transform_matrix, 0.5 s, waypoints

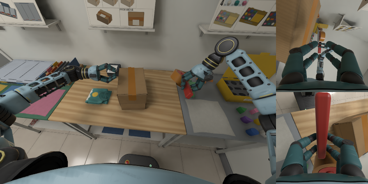R 483 -214 265, -17 39 -91, 26 91 34, 15, tips 19 -16 130, 19 15 131, -19 14 131, -19 -17 131. L 540 193 280, 28 -95 -13, 38 -2 93, 19, tips 18 18 131, 19 -18 131, -19 -18 131, -19 18 131. Base. Head 6 52. Camera 130 8 640, 62 6 -79, 10 -99 0
right matrix: -0.952 0.256 -0.170 0.483 0.174 0.906 0.387 -0.214 0.253 0.338 -0.906 0.265; gripper: 0.015; thumb: 0.019 -0.016 0.130; index: 0.019 0.015 0.131; middle: -0.019 0.014 0.131; ring: -0.019 -0.017 0.131
left matrix: 0.883 0.378 0.279 0.540 0.309 -0.019 -0.951 0.193 -0.354 0.926 -0.134 0.280; gripper: 0.019; thumb: 0.018 0.018 0.131; index: 0.019 -0.018 0.131; middle: -0.019 -0.018 0.131; ring: -0.019 0.018 0.131
base: 0.000 0.000 0.000
head: 0.100 0.900

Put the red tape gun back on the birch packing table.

right matrix: -0.999 0.011 0.045 0.596 0.012 1.000 0.002 -0.298 -0.045 0.003 -0.999 0.215; gripper: 0.000; thumb: 0.017 0.007 0.120; index: 0.021 -0.022 0.105; middle: -0.017 -0.022 0.108; ring: -0.017 0.023 0.104
left matrix: 1.000 0.001 0.004 0.540 0.004 0.172 -0.985 0.193 -0.001 0.985 0.172 0.282
base: 0.000 0.000 -0.001
